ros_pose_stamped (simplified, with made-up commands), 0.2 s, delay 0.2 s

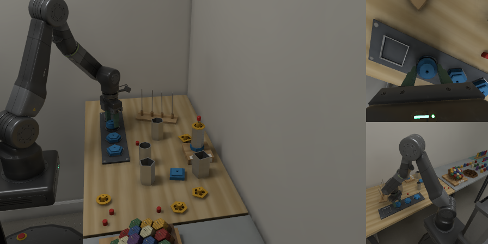R 401 254 842, 0 -1 -100, 51 -86 0, 52. Base. Camera 391 -1177 1672, 20 84 -50, 98 -21 4
pose: {position: {x: 0.4007, y: 0.2540, z: 0.8421}, orientation: {x: 0.964, y: 0.265, z: -0.002, w: 0.002}}
gripper: {position: 0.0516}
base: {forward: 0.0000, left: 0.0000, turn_left: 0.000}

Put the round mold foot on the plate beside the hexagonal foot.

pose: {position: {x: 0.4006, y: 0.2540, z: 0.8305}, orientation: {x: 0.964, y: 0.265, z: -0.002, w: 0.002}}
gripper: {position: 0.0645}
